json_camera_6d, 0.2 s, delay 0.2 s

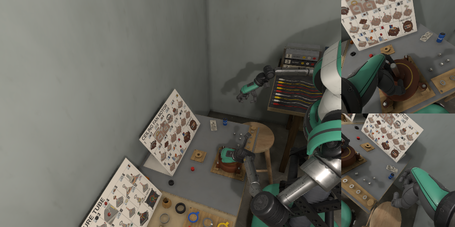R 447 -61 1499, 11 81 58, -97 -3 23, 20, tips 17 22 107, 17 71 108, 6 44 74, -10 40 66, -22 39 60. L 329 232 1386, 36 37 86, 88 18 -44, 24, tips 17 -20 107, 17 -72 108, 7 -45 62, -10 -42 56, -22 -41 51. Base. Camera 1235, -13 -71 -70
{"right": {"position": [0.447, -0.061, 1.499], "rotation": [-0.199, 0.590, -0.783, -0.974, -0.030, 0.225], "gripper": 0.020, "thumb": [0.017, 0.022, 0.107], "index": [0.017, 0.071, 0.108], "middle": [0.006, 0.044, 0.074], "ring": [-0.010, 0.040, 0.066], "little": [-0.022, 0.039, 0.060]}, "left": {"position": [0.329, 0.232, 1.386], "rotation": [0.315, -0.911, 0.266, 0.879, 0.175, -0.443], "gripper": 0.024, "thumb": [0.017, -0.020, 0.107], "index": [0.017, -0.072, 0.108], "middle": [0.007, -0.045, 0.062], "ring": [-0.010, -0.042, 0.056], "little": [-0.022, -0.041, 0.051]}, "base": [0.000, 0.000, 0.000]}

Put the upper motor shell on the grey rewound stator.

{"right": {"position": [0.445, 0.026, 1.480], "rotation": [0.021, 0.622, -0.783, -0.990, 0.123, 0.071], "gripper": 0.015, "thumb": [0.017, 0.026, 0.107], "index": [0.018, 0.067, 0.108], "middle": [0.006, 0.044, 0.074], "ring": [-0.010, 0.040, 0.066], "little": [-0.021, 0.039, 0.059]}, "left": {"position": [0.319, 0.234, 1.363], "rotation": [0.326, -0.907, 0.269, 0.876, 0.182, -0.446], "gripper": 0.030, "thumb": [0.016, -0.014, 0.107], "index": [0.016, -0.079, 0.108], "middle": [0.007, -0.044, 0.065], "ring": [-0.010, -0.041, 0.058], "little": [-0.021, -0.041, 0.052]}, "base": [0.000, 0.000, 0.000]}
